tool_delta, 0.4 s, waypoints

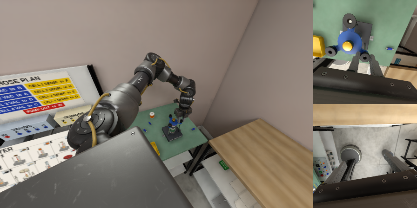R 571 316 -269, 0 100 0, 56 0 -83, 110. L 182 604 510, 0 100 0, 95 0 32, 27. Head 56 41. Camera 1636, 0 65 76, 100 0 0

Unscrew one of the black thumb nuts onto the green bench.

R500500500500500500500 L500500500500500476473
